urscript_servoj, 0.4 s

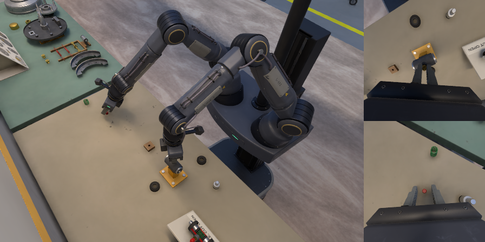R joints -10 50 -38 91 -31 16 61, 586 -406 36, 37 -38 -85, -72 -70 0, 36. L joints 121 -58 118 85 32 66 -29, 497 45 139, 0 0 -100, 43 90 0, 11. Torso joints 527. Base. Camera 751 431 946, -37 -50 -79, -82 57 2
servoj([-0.1776, 0.8644, -0.6635, 1.5813, -0.5485, 0.2728, 1.0717]) # right
rq_move(172) # right
servoj([2.1160, -1.0205, 2.0636, 1.4892, 0.5618, 1.1561, -0.4976]) # left
rq_move(229) # left
set_torso([0.527])
set_base([0.000, 0.000, 0.0000])

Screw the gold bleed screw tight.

servoj([2.1192, -1.0194, 2.0701, 1.4891, 0.5556, 1.1500, -1.3590]) # left
rq_move(238) # left
set_base([0.000, 0.000, -0.0001])
